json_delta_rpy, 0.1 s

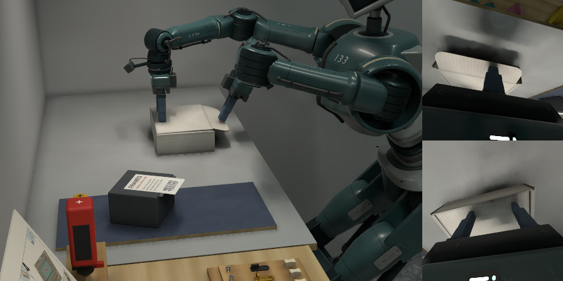R 586 -110 873, 0 0 -100, 10 -99 0, 80. L 412 -80 870, 45 5 -89, -12 99 -1, 0. Base. Camera 495 1671 1505, -3 -93 -38, -100 3 -1

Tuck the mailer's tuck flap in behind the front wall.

{"left": {"position": {"x": -0.9, "y": -0.2, "z": -7.6}, "rotation": {"roll": 0.1, "pitch": 0.4, "yaw": 0.0}}}
